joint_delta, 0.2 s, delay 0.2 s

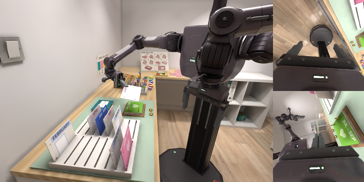R joints 92 87 -121 86 -64 78 -89, 353 -353 164, 0 97 -25, -7 -25 -97, 1. L joints 121 45 -115 117 -76 28 159, 397 161 222, -15 -10 -98, -1 -99 10, 110. Torso joints 718. Base. Camera 839 348 465, -59 -72 -36, -78 63 3

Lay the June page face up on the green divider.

R358444475421568590464499 L500501500500500500500500 B500500500
